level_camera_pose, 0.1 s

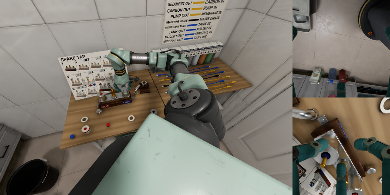R -137 523 482, 0 100 1, -66 1 -75, 49, tips 0 -33 146, 28 16 146, -28 16 146. L -476 313 -229, 0 100 0, 54 0 84, 142, tips 0 82 147, 71 -41 147, -71 -41 147. Base. Head -57 50. Camera 651, 0 77 63, 100 0 0
R466631371500600501434501425049t500500500i500500500m500500500 L381578193500600500554500584142t500500500i500500500m500500500 B500500500 E500500

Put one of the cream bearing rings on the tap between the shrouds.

R471635355500600500438500422051t500499501i501500501m498501501
